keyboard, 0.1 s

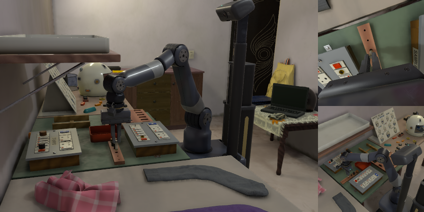R -164 414 1085, 0 100 1, -96 0 -28, 9. Base. Camera 462, 0 25 97, 100 -1 0

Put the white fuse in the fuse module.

> d9 r9 w5 x3
